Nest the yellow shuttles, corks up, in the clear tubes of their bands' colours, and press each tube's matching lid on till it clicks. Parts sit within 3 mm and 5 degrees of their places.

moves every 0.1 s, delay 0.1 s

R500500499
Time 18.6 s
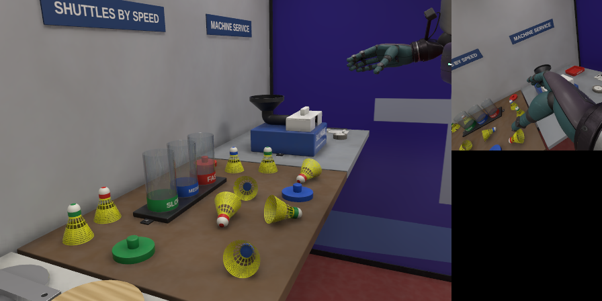C514 R601514527413545477465477591096t515488623i521606624m504606625r487607622l472604602e645415499

B503504500
B511514500
B521526500
B529536500
B532540499
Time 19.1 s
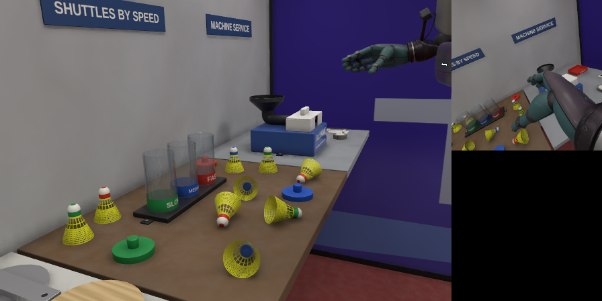C514 R594514523413544477465477591096t515488623i521606624m504606625r487607622l472604602e639415495

B529536499
B522526500
B511513500
hold
hold
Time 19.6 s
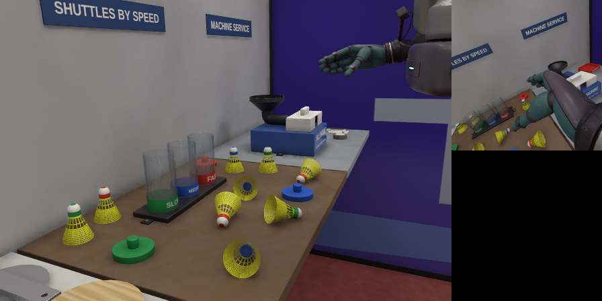C514 R577514513413545478465477591096t515488623i521606624m504606625r487607622l472604602e621415485

hold
hold
hold
hold
hold
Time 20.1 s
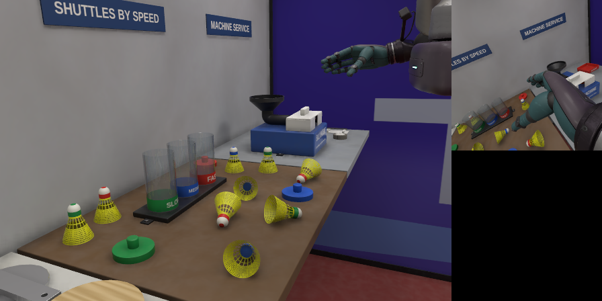C514 R578514514413545478465477591096t515488623i521606624m504606625r487607622l472604602e622415485

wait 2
Ri499500500m500490500r500497501
Ri497500500m500466493r500476499l501488505
Ri495500500m501446471r501442481l504457504
Ri495500500m502452457r502441455l507438480
Rm501475463r502464451l505452456
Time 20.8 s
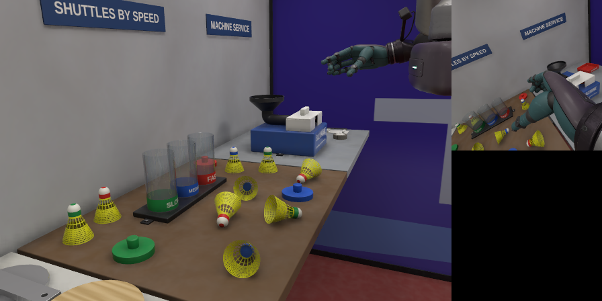C514 R578514514413545478465477591084t515488623i518605624m505569615r487575619l473586609e622415485

Rr501490469l502480458
Rm501498493l501498479
Rm501500495l500501493
R499501500t500508502i500486502m500500496r501501496l501501496
R495505502500501498500t500512502i500483502
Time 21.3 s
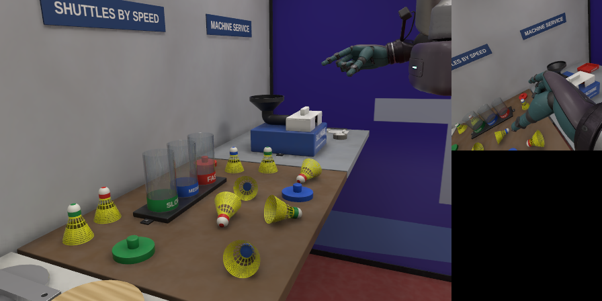C514 R578514514413545478465477591072t515488623i515605624m506543577r490539570l479538562e622415485

R489510504500502495500t500512501i500485501r500501497
R482518507500503491500t500510500i500489500
R476524510500504489500t500509500i500490500
R472529512500505487500t500510500i500489500
R470531514499506486500t500510500i500491500
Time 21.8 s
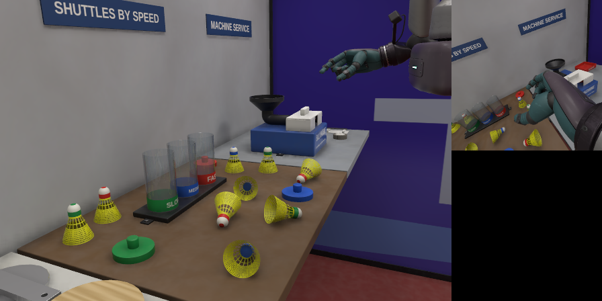C514 R574519516416551480466480592044t515504625i515582626m506544575r490540566l479539559e618416486

R469533514499506485500t500509500
R468534514499506484500t500509500
R468534514500506484500t500502499i500493499
R468534514500506484500i500499500
R468534514500506484500t500505499i500495499
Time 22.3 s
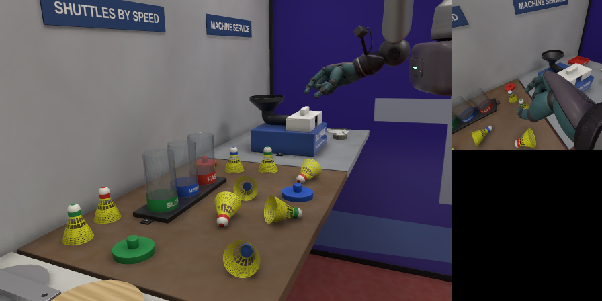C514 R562533522426566485469487594025t515518625i515573626m506543574r490540566l479539559e607419489

R468534514500507485500t501517498i502487497m500500497r500500497l500500498
R468534514500507485500t500500501i500501500m501500500r500500499l500500501
R468534514500506485500t499497501i499506501m500500501l500500501
R468534514500506484500t499494501r500500501
R468534514499506484500
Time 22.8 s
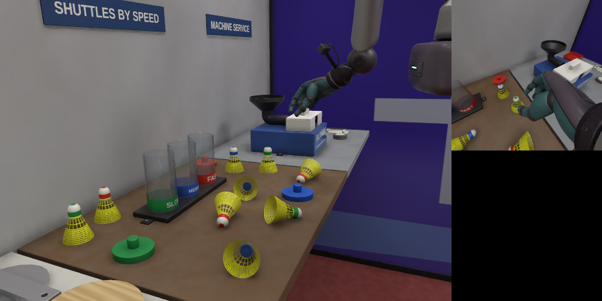C514 R550547528440580491475493597020t515522625i516570625m506543574r490540565l479539560e592424490

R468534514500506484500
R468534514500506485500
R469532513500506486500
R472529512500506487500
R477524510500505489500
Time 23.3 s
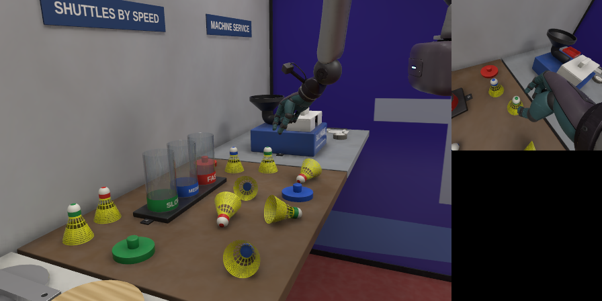C514 R538561535457590494482498598023t515520625i515572625m506543574r490540566l479539560e573432487

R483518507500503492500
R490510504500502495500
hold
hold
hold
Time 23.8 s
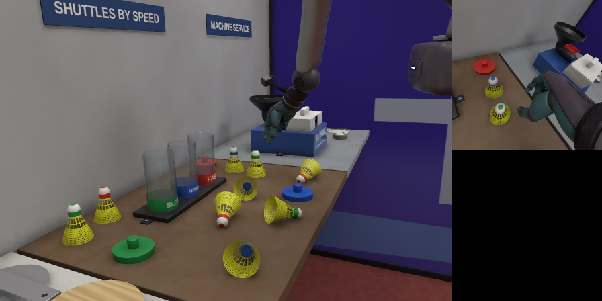C514 R531568538467594495486500599023t515520625i515572625m506543574r490540566l479539560e561438483

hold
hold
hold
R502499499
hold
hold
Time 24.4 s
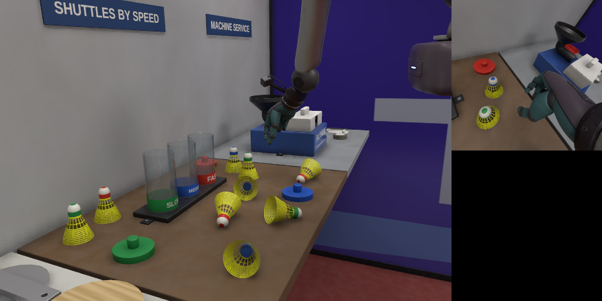C514 R531568537467594495486500599023t515520625i515572625m506543574r490540566l479539560e560438483

hold
R492499491500498500500
R482499483500495500500
R468500471500492500500
R459502463501490500500
R459503463501490500500
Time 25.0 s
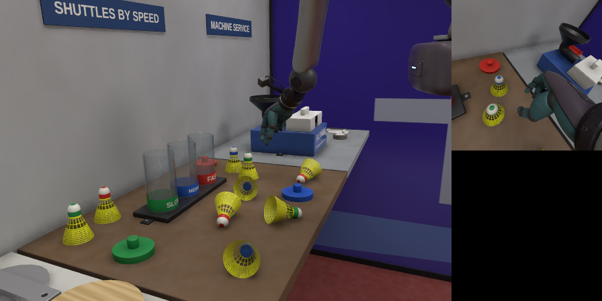C514 R527568534468594494483500598023t515520625i515572625m506543574r490540566l479539560e558438481

R466503468501491500500
R478502479500494500500
hold
hold
hold
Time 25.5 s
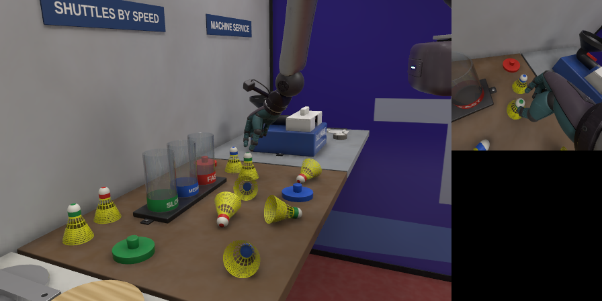C514 R515569522469595491472500596023t515520625i515572625m506543574r490540566l479539560e551439474

hold
hold
R501508500
R500516500
R500523500e491522503
R500523500t500506500i500495500e491523503
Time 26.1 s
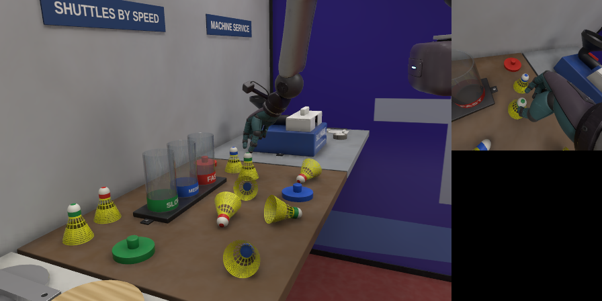C514 R515571522469595491472500596023t515520625i515572625m506543574r490540566l479539560e551440475

R501518499e493518502
R501512499t500506500i500495500e495512501
Rt500505500i500495500
Rt500505500i500495500
Rt500501500i500499500
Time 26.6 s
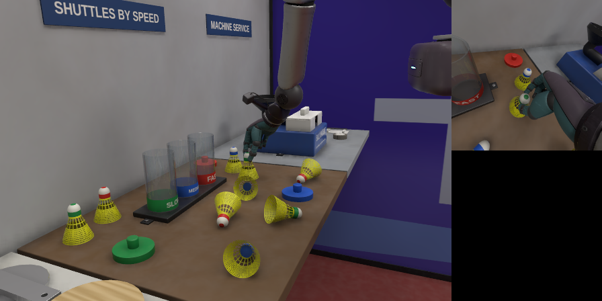C514 R514578522469594491472500596013t515527625i515567626m506543574r490540566l479539560e548447476

Rt500504499i500495499m500500499r500500499l500500499
Rm500500497r500500498l500500497
Rt500506499i500494499r500500497
R501498499m500500497r500500497l501500497
R500487499500499499500m500500497r500501498l501501498
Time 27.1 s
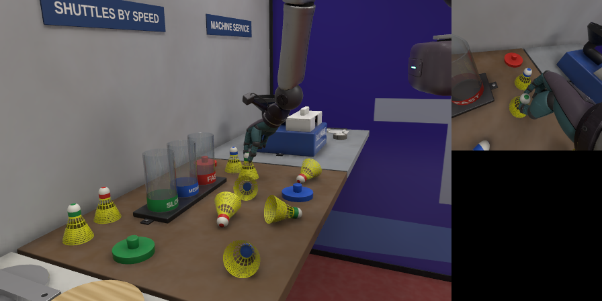C514 R514578522469594491472500596012t515528625i515565626m506543572r490540564l478539557e548447476

R499473498501497499500r500501498
R496455496502495498500
R493442492502492497500
R488434487502491495500
R483432481503490495500
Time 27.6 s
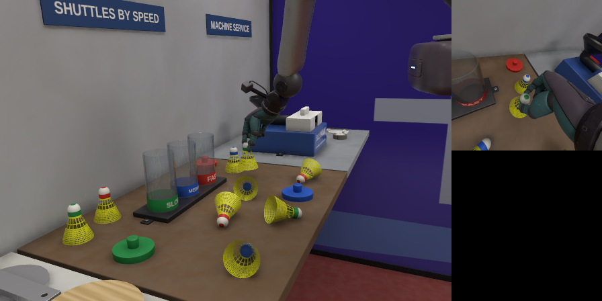C514 R513567521471595491468499595012t515528625i515566626m506544569r490541561l479540555e551437473

R477435474503490495500
R471440468503489495500
R465447463503489495500
R461454458503489495500
R457462454503490495500
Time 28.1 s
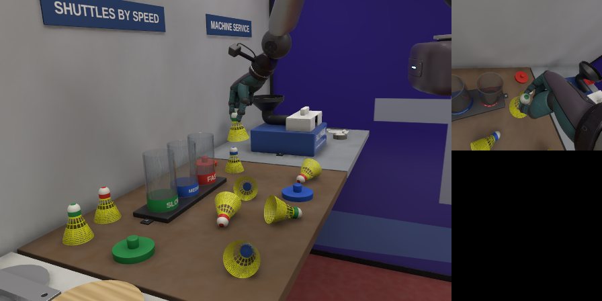C514 R504543511479597491455498589011t515528625i515566626m506544569r490541561l479540555e555417457

R454468450503490495500
R452475448503490495500
R451482447503489495500
R450488446503489495500
R449493446503489495500
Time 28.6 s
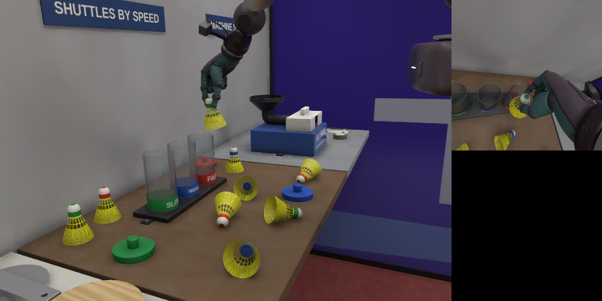C514 R487531493487599493443498582011t515528625i515566626m506544569r490541561l479540555e551412437

R449498445503490495500
R449502445503490495500
R450507446504490495500
R452511448503490495500e480526471
R460514456503491496500e481526478
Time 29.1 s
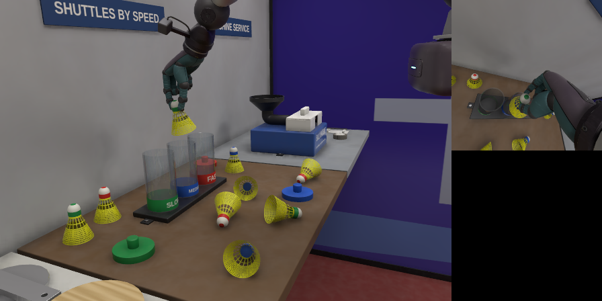C514 R467531471495600496432499573011t515528625i515566626m506544569r490541561l479540555e544418420

R469514465
R481510479501496499500
R491505489
hold
hold
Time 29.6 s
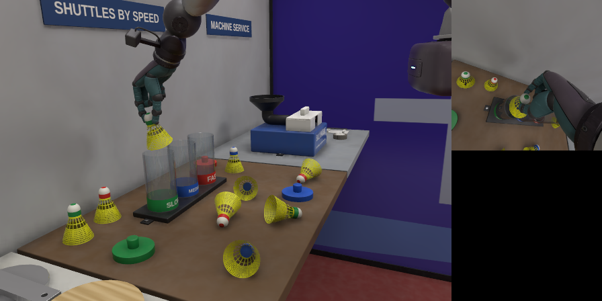C514 R455535458499600499426500567011t515528625i515566626m506544569r490541561l479540555e539426414

hold
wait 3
R501499502
hold
hold
hold
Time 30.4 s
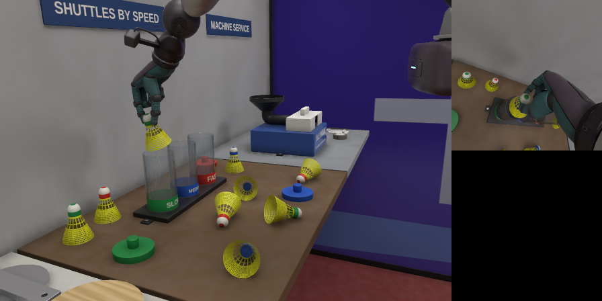C514 R455536458499600498425500567011t515528625i515566626m506544569r490541561l479540555e538426414

R502505501
R501511500
R501517500
R500519499
R500520499
R501520500500500501500
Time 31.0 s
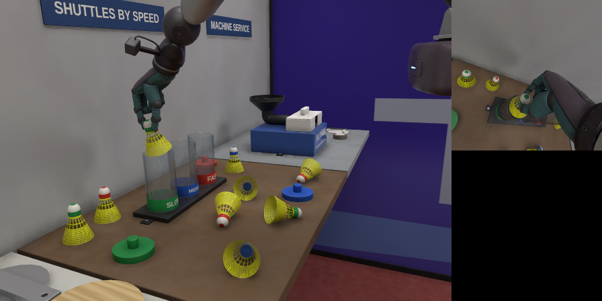C514 R454540458499600498426500567011t515528625i515566626m506544569r490541561l479540555e537429413

R504522504498500503500
R509525508494500506500
R512526513491500509500
R514526515489500511500
R512523512489500510500
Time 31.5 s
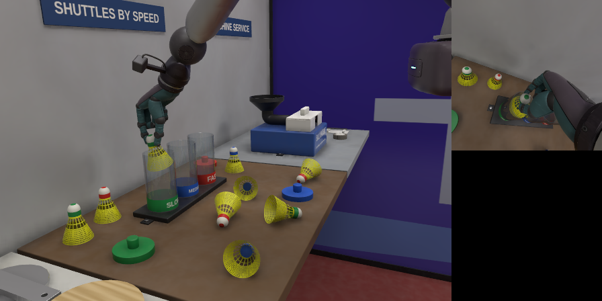C514 R456549459494600494425500567011t515528625i515566626m506544569r490541561l479540555e534433417

R508518507491500509500t500504499i501496499m500500499
R504512503494500506500t500501500i500499500
R502508501t500499500i500501500m500500501
Rt500497500i500503500m500500501
Rt500495500i500505500
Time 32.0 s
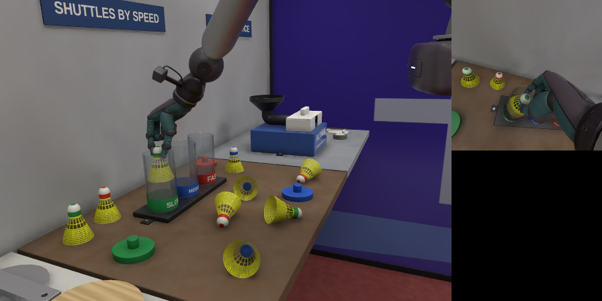C514 R458556462484597483426499567013t515527625i515566626m506544569r490541561l479540555e533435430

hold
Rt501499500i500501500m500500502r500500502l500500502
Ri500499499l500499503
Rm500500502r500500502
Rm500500502r500500502
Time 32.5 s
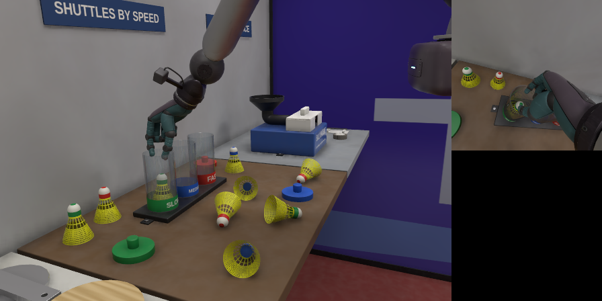C514 R458557462483597483426499567018t515524625i515570626m506543571r490541563l479540557e533435431

Rt500501499i500499500m500500502r500500502l500500501
Rm500500502r500500502l500500501
R502496500
R505487497
R511481491499498500500
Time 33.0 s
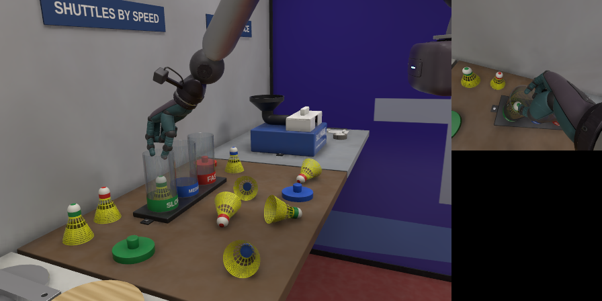C514 R458557462483597483426499567016t515525624i515569625m506543574r490540566l478539559e533435431

R525485477496494502500m500500501
R538495464493490503500t500496500i500504500
R547506456491487504500
R549513451490486505500e511492526
R550518450489485505500e506501526
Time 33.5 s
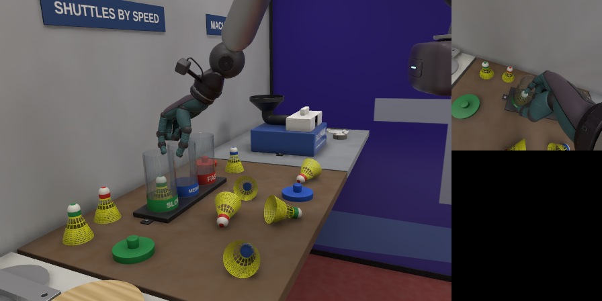C514 R469554451483595475419501559023t515521624i515575626m506543574r490540566l478539559e538427435

R552524445489484504500e501509524
R555530440488483503500i504474500e495518525
R556535436488482501500i506455503e491526525
R552534441488483502500e488533525
R548530449488484503500i500498500e488536523
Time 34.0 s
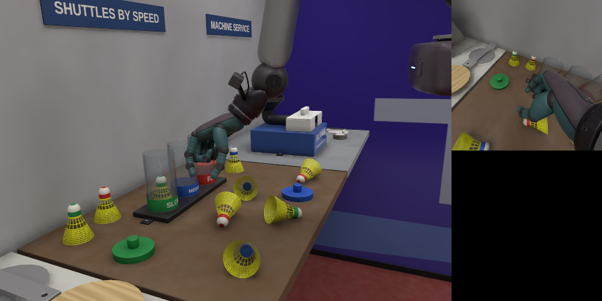C514 R488562430483590460409501541020t515521624i516569624m506543574r490541566l478539559e539429442

R547531452488484504500i499506501e485543519
R543531455489485504500
R535529461491488504500
R526524470494491503500
R516516482496495502500
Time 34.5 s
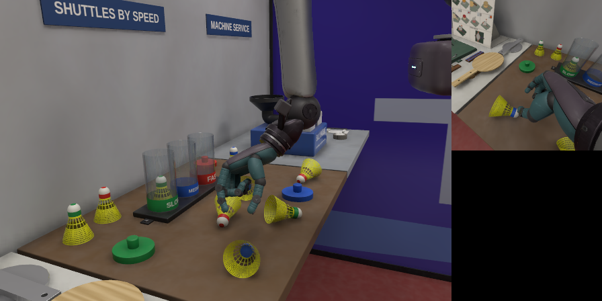C514 R505574412488583445403501523022t515521624i515572625m506543574r490541566l478539559e533445449

R509508491
hold
hold
hold
hold
R500512498
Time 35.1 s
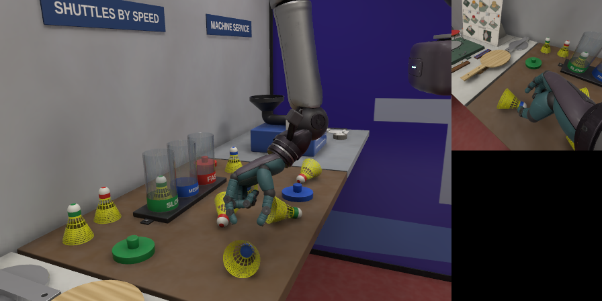C514 R508577409488581442402500520022t515521624i515572625m506543574r490541566l478539559e531452449

R499526495
R498536492
R498538492t500505500i500497500
R499529494
R501518497i500496500
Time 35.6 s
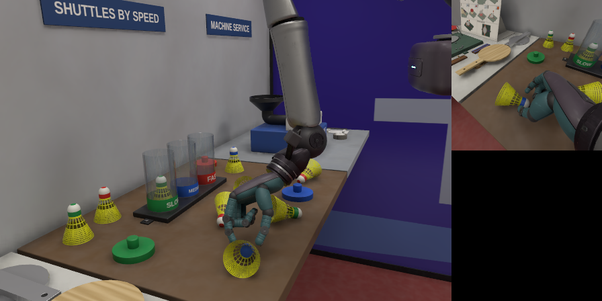C514 R507588407489581442402500520019t515523624i515571625m506543574r490541566l478539559e529461449

R501508499t500503500i500497500
Rt500503500i500496500
Rt500503500
Rt500503500i500496500
Rt500501500i500499500
Rt500503499i501497499m500500497r500500498l501500499
R501498501t500505499i501496499r500500497l501500497
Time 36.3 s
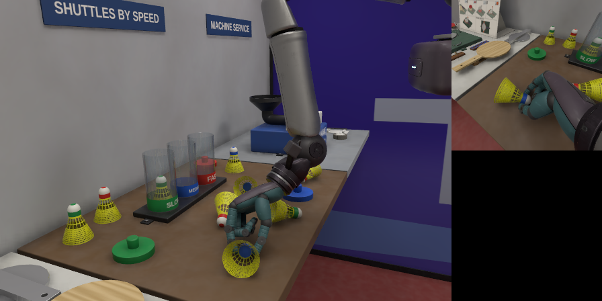C514 R506591406488581442402500520013t516527624i515567625m506543574r490541566l478539559e528466448

R500489503503499501500i500496499m500500497
R498477507506497501500m500500497r500500497
R493465514512495502500t500504499r500501498l500501498
R490458521518494503500m500500498e506443475
R486456527522492503500e509439470
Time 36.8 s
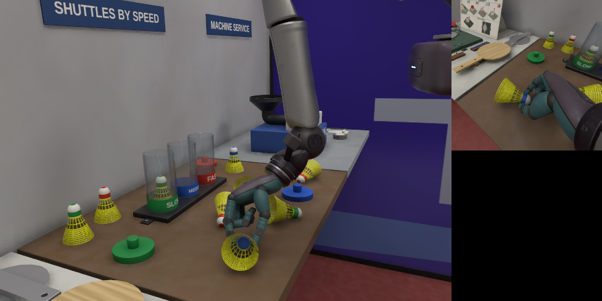C514 R506586408489584447402498518012t515528624i515566625m507543570r490541562l479540556e528459446

R484456531523492503500e513440469
R483457534524491504500
R482459536524491504500
R482461537524491504500
R481462538524492504500
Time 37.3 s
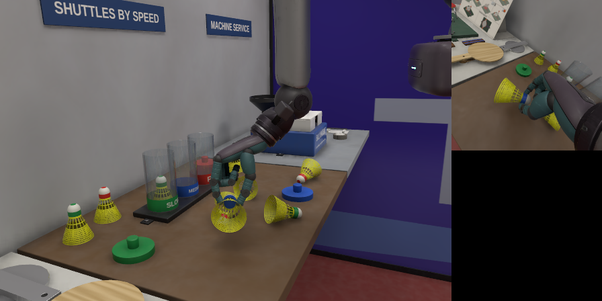C514 R499570421489596473401490505012t515528624i515566625m507543569r490541561l479540555e533437435

R481464539525492504500
R481465540525491504500
R481466541525491503500
R480467542524491503500
R480469542524491504500
